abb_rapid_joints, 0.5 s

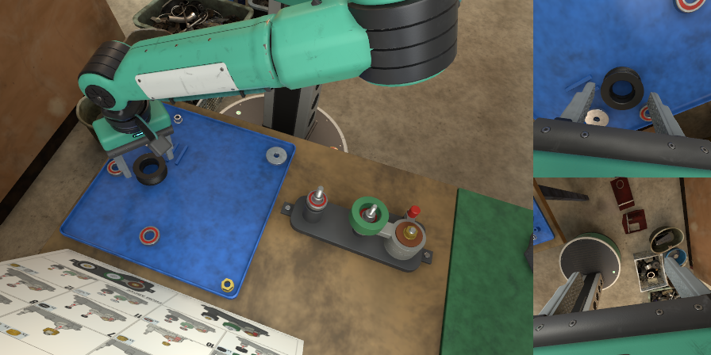R joints 117 76 -84 123 -65 113 -128, 398 -380 1161, 0 0 -100, 0 -100 0, 110. L joints 102 10 -115 92 -79 66 -45, 558 -31 885, 0 -1 -100, 84 -54 0, 71. Torso joints 604. Camera 822 317 1472, -48 -20 -85, -44 89 4
T_ROB_R: MoveAbsJ [117.1,76.1,-83.9,122.6,-65.5,112.9,-128.1], vmax, fine, tool0;
T_ROB_R: g_MoveTo 110.0;
T_ROB_L: MoveAbsJ [101.6,9.9,-115.1,92.2,-78.7,66.5,-45.0], vmax, fine, tool0;
T_ROB_L: g_MoveTo 71.1;
Set_torso [604.3];

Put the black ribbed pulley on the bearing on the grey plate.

T_ROB_L: MoveAbsJ [100.2,9.4,-116.0,91.6,-79.9,65.6,-44.8], vmax, fine, tool0;
